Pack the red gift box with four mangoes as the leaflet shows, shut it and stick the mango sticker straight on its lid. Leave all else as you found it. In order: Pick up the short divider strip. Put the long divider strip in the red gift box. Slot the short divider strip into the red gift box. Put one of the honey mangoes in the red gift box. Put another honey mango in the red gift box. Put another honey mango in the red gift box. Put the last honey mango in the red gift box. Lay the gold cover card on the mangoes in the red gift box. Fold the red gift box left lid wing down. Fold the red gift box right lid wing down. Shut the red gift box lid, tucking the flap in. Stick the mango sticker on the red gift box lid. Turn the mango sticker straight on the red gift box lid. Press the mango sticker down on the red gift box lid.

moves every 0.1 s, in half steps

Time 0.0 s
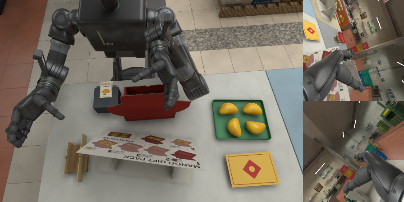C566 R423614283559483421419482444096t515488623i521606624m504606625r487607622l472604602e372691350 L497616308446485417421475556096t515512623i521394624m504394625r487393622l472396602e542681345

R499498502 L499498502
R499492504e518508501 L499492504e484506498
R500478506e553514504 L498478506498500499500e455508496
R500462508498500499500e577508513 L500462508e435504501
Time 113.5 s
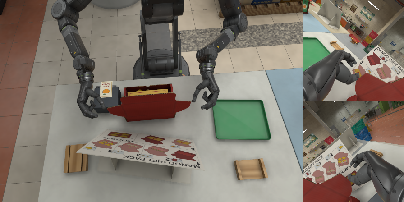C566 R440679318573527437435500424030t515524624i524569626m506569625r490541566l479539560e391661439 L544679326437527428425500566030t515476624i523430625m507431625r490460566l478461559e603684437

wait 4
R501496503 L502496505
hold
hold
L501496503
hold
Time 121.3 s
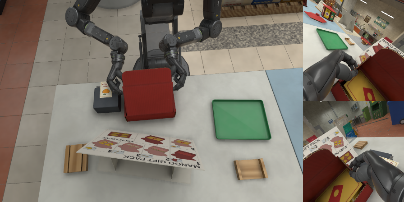C566 R462692347554542427420499441002t514537624i524555626m506554624r490543556l478541551e398677448 L518692351461533414409501542002t515463624i523445625m506446624r490457556l478458551e576698445

Lt500501500i500499500m500499500
Rm500497498 Lt500501500m500499500
Lt500502500i500499500m500498500
Lt500503500i500498500m500497500
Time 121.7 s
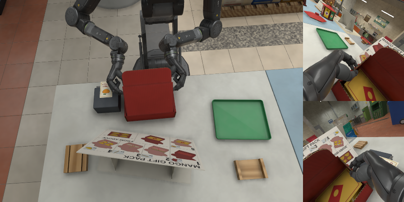C566 R462692347554542427420499441001t513538623i524555626m506553623r490543556l478541551e398677448 L518692351460533415410500543006t515464624i524442626m506444624r490457556l478458551e576698446

Rt502511497i498490496 Lt500506500i500494499m500493500r500501501l500501501
Lt500508500i500490499m500491500r500503503
Li500490500m500492501r500502506l501502505
Li500495500r500501504l501501504
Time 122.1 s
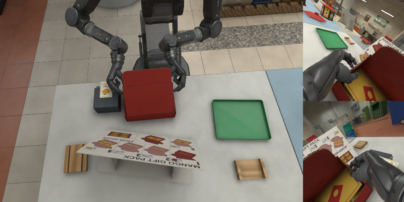C566 R462692347554542427420499441001t514538624i525555626m506553623r490543556l478541551e398677448 L517693351460534415410500543024t515472624i524432625m506435625r490460560l478460554e576698446

Li500500501r500500503l501502504
L504498501r500499504l500500504
L505496504r500500504
L509494510r500499503
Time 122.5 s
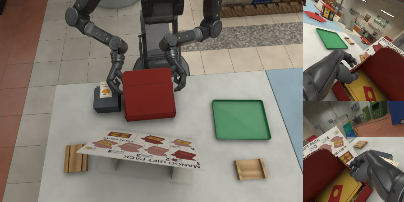C566 R462692347554542427420499441001t514538624i525555626m506553623r490543556l478541551e398677448 L518692352460533415410500543024t515473624i524433626m506434625r490460565l478461559e576698446

L516492519r500500502l501500501
L528490528
Rt503511496i497490496 L537486533
L541488532e539500521
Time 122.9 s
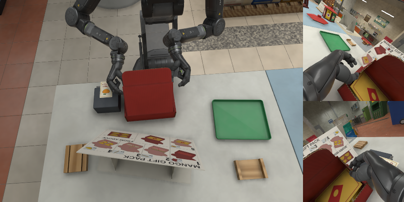C566 R462692347554542427420499441001t514538624i525555626m506553623r490543556l478541551e398677448 L524690358460534415410500543024t515473624i524433626m506434625r490460566l479461559e581699450

L539488527
L532494518
L522496508
L512498502
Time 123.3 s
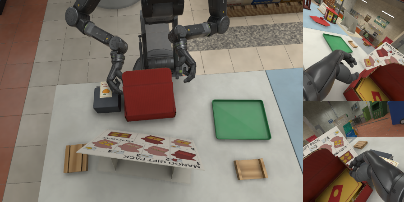C566 R462692347554542427420499440001t515538624i525555626m506553623r490543556l478541551e398677448 L530689361460534415410500543024t515473624i524433626m506434625r490460566l479461559e588699453

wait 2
L502498501
hold
L503494499501502498500t500506500i500495499m500494500
L504484495504504495500t500512500i500489499m500488500
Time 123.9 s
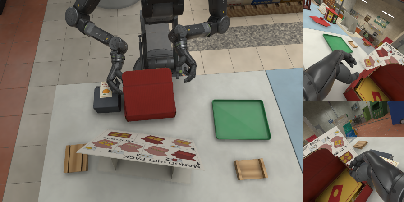C566 R462692347554542427420499440001t515538624i525555626m506553623r490543556l478541551e398677448 L529689362460534415410500543025t515473624i524433626m506434625r490460566l479461559e588698453

L507464492508510490500t500516500i500484500m500484500
Ri497489495m500499500 L507446488512516485500t500513500i500487500m500487500e522476457
L508428484517522478500e525462439
L508416479521526473500e523450425
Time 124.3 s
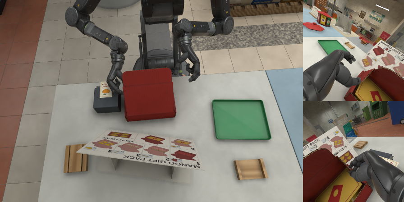C566 R462692347554542427420499440001t515538624i525555625m506552623r490543556l478541551e398677448 L530678359455545423415506553059t515490624i524416625m507416625r490460566l479461559e591694445

L506410477521530472500e519440415
L503412475522532470500e513432413
L497418473522532470500e504426414
L487426472522532470500e494422419
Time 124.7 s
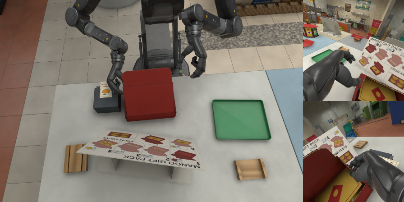C566 R462692347554542427420500440001t515538624i525555625m506553623r490543556l478541551e398677448 L531663355452564439429513569061t515491624i524415625m507415625r490460566l479461559e594680427

L479438471524532470500e483422425
L469446469524532469500e477420430
L460462470523532468500e465424438
L449474470523532468500e458426446
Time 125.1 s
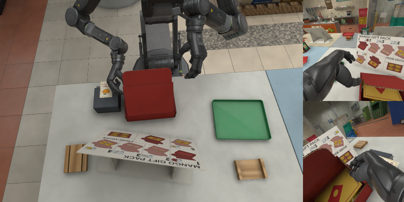C566 R462692347554542427420500440001t516538624i525555625m506553623r490543556l478541551e398677448 L524651349459584466453513587061t515491624i524415625m507415625r490460566l479461559e589663412

L440486471522532470500e461416449
L436496472522532470500e464406454
L436510472522530470500e459406461
R504498501 L437518474521528472500e449414470
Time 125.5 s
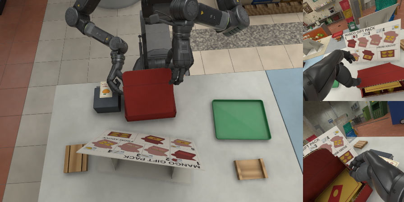C566 R462692347554542427420500440001t516538624i525555625m506552623r490543556l478541551e398677448 L511651344475596489477505597061t515491624i524415625m507415625r490460566l479461559e581644402

L444528479518524475500
L455530483514518480500
L470530489509512486500
L485522494505506493500
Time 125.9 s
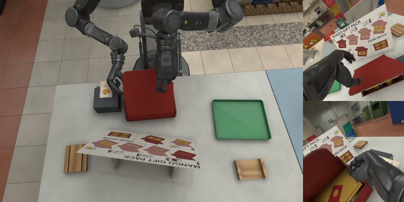C566 R462692347554542427420500440001t516538624i525555625m506552623r490543556l478541551e399677448 L501657340490599503491496600061t515491624i524415625m507415625r490460566l479461559e569636400

L496514500
hold
hold
hold
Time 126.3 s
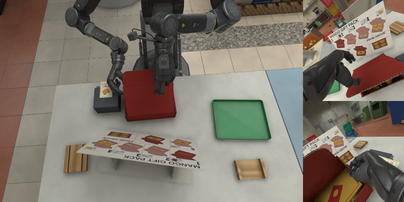C566 R462692347554542427420500440001t516538624i525555625m506553623r490543556l478541551e399677448 L500659340491599504492495600061t515491624i524415625m507415625r490460566l479461559e568637400

L502500507
L502502511
L501506520
L503512527502500501500
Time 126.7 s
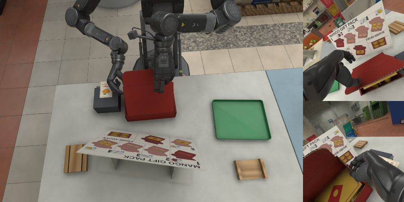C566 R462692347554542427420500440001t516538624i525555625m506553623r490543556l478541551e399677448 L500661343491599504492495600061t515491624i524415625m507415625r490460566l479461559e569638400

L501520532
R504498501500500500500 L501526532
L500532530
R502494501t502509498i497490497 L501538526t500503500
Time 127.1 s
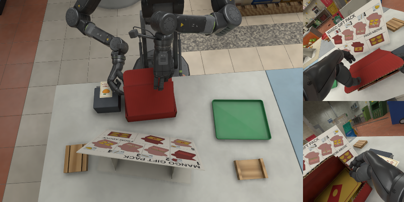C566 R463693347554543427419500441002t514537624i525555625m506553623r490543556l478541551e399678448 L500666348490599505492494600059t515489624i524415625m507415625r490460566l479461559e571643401

Rt502508498i497492497m500499500 L500544517t500504501
Rm500501500 L501546509e504522506
Rt503508498i498494498 L502542501e505516504
Rt504509497i499493498m500499500 L502536494t500503500
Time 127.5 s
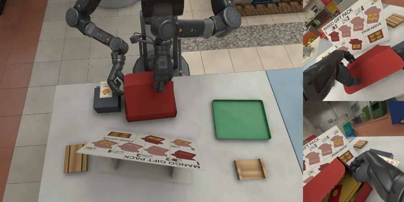C566 R463693347554542427420500441003t513536624i524555625m506553623r490543556l478541551e399678448 L500674349490599505492494599061t515491625i524415625m507415625r490460566l479461559e573647402

Rt504505499i499495499m500501501 L503526493t499503500
Ri499495498r500500501 L502518494t499502500
Rl500500501 L503510499
Rr500500502 Lt499499500
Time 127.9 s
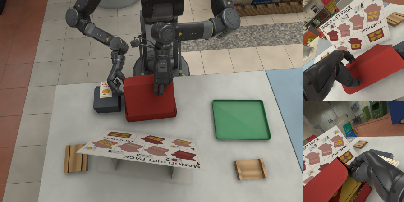C566 R462693347554542427420500441004t514535625i524555625m506554624r490543557l478541552e399678448 L500677348490599505492494599064t515494625i524415625m507415625r490460566l479461559e572648403

hold
Lt499498500
hold
L502504501498500499500t500495500i500506500m500506500
L504506501496500499500t500490500i500512500m500511500
L504506501492498499500t500488500i500512500m500512500
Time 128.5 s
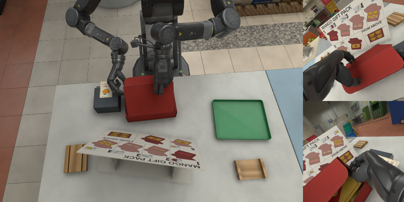C566 R462693347554542427420500441004t515535625i524555625m506554624r490543558l478541552e399678448 L500677348491599505492494600056t515492624i524421625m507421625r490460566l479461559e573649403

L504506500490498498500t500501500i500505500m500505500
Rt501506498 L504508500488498498500t499500500i500499500
L504508500488498498500t500492500i499501500m500503499r500500499
L503508499487498500500i499502500r500500498l500500499
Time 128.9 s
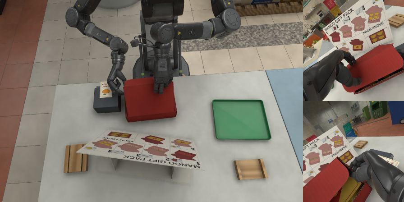C566 R462693347554542427420500441003t515536624i524555625m506554624r490543558l478541552e399678448 L500678347492600497491502600050t516491625i524426625m507426625r490460566l479461559e574650403

L503506497487498500500l500500498
L503506497490500498500r500500498
L504506495490500498500
L504504495490500498500
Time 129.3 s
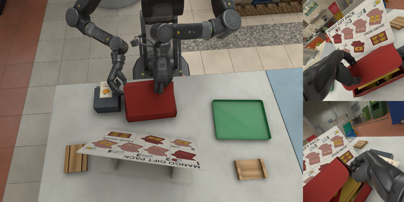C566 R462692347554542427420500441003t515536624i524555625m506554624r490543558l478541552e399678448 L500679347492599490490509599045t515488625i523428625m507428625r490460563l479461557e574651404

L504504495492500499500
hold
Lt500495499
Rt500506499i499494498l501500500
Rt500505499i499495498
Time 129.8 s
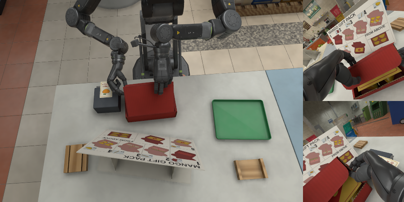C566 R462692347554542427420500440003t515536624i524555626m506554624r490543558l478541552e399678448 L500679346493599487491512599044t516487624i523428625m507428625r490460563l479461557e575652404

hold
Lt501489501
Lt501481501
hold
hold
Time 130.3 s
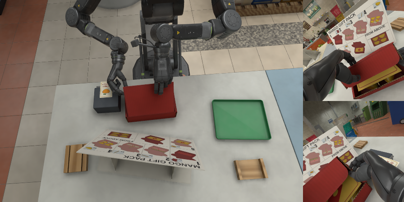C566 R462692347554542427420500440003t515537624i524555625m506554624r490543558l479541552e399678448 L500679346493599487491512599038t516480626i523427625m507427625r490460563l479461557e575652404

Lt501489499i500502500m499503500
hold
Rt499504499i499495499m500499500 Lt501492498m500504499
Lm500503499
Lt501491499
hold
Rt500506498i499494498
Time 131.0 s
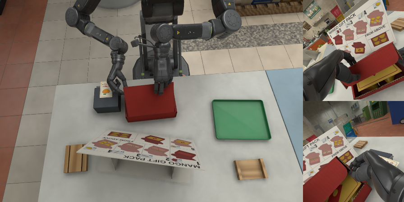C566 R462692347554542427420500440002t515537624i524554626m506553624r490543558l479541552e399678448 L500679346493599486491513599036t516479626i523427625m506427625r490460563l479461557e575652404

Rr500500499
Rt500507498
Rt500508497i498493497m500499499l500500499
Rt500504499i499497499
Rt499500500i500500501m500500501r500500501l500500501
Rt500499500i500501500m500502501r500500501l500500501
Rt500498500i500502500m500503501
